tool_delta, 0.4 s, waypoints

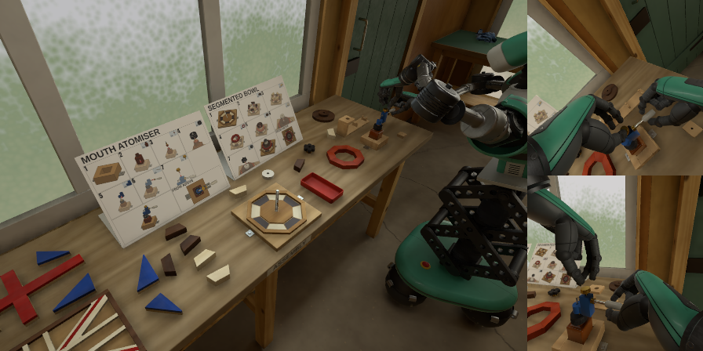R 579 654 1278, -74 63 -23, -58 -42 70, 6, tips 15 31 124, 16 60 125, 7 45 64, -10 42 57, -22 41 52. L 535 598 1233, 0 100 0, 54 0 -84, 11, tips 22 -34 124, 26 -62 126, 4 -59 125, -10 -43 56, -22 -42 51. Base. Camera 789, 1 63 78, 100 -1 0

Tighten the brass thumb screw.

R500500500500500500510t500494500i499508500m499499508r500499505l501499504 L501500485500500500524t494513501i498489500m501487500r500503506l500502505
